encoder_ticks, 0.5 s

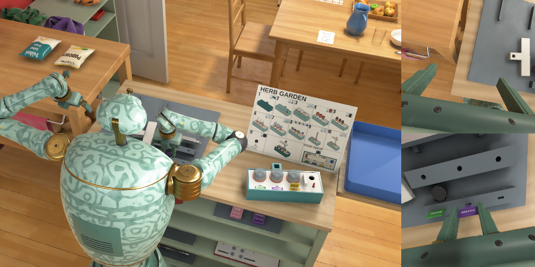R joints 93 25 -75 129 -141 131 54, 377 -69 61, 1 0 -100, 0 -100 0, 33. L joints 136 89 -75 144 151 -127 102, 362 332 227, 44 -1 -90, 0 -100 1, 110. Torso joints 196. Base. Camera -710 -536 1391, 67 20 -72, 31 -95 2
3109,2333,1192,3513,442,3544,2658,33,3591,3055,1200,3684,3771,609,3208,110,196,0,0,2048

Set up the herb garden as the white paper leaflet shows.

3175,2550,1280,3611,577,3567,2515,26,3591,3055,1200,3685,3771,608,3209,110,197,0,0,2048
